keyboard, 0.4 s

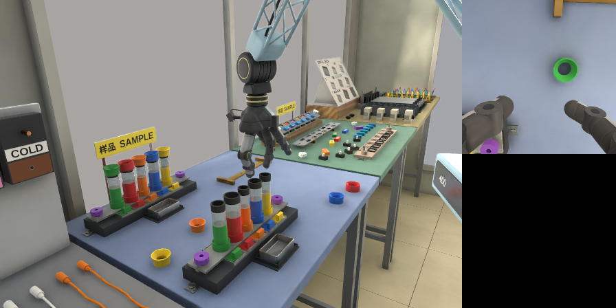R 67 329 896, 1 100 0, 61 0 79, 60, tips 0 -42 176, 30 124 157, 0 41 178, -30 124 157. Base. Camera 426, -1 31 95, 100 4 0

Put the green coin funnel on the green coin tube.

> f35 w43 q15
